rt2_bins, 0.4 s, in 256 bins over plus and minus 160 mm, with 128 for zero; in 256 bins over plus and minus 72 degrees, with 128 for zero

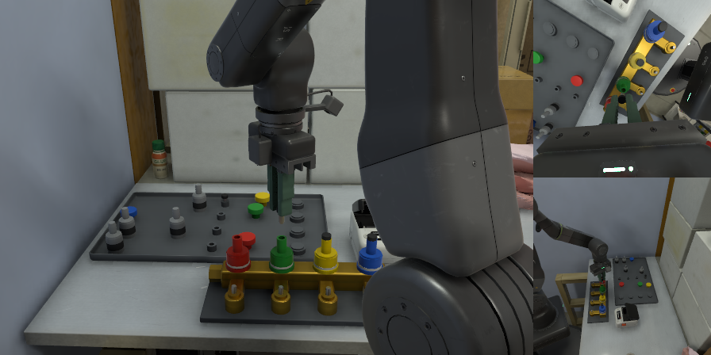R 425 18 905, 0 0 -100, -98 -21 0, 13. Base. Camera -186 249 1228, 87 -30 -39, -33 -94 -1

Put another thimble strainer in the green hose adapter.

0 125 127 119 128 128 128 231 128 128 128
